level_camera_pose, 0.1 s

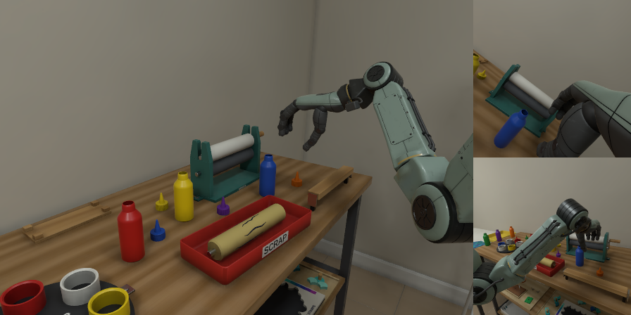R 168 234 883, -30 92 24, -74 -38 55, 60, tips 20 17 149, 27 96 150, 5 96 150, -17 96 146. Base. Camera 403, 1 32 95, 100 -2 0
R542559471470592524426462555060t500500500i500500500m500500500r500500500 B500500500

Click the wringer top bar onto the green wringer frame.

R554563469477596517424471558060
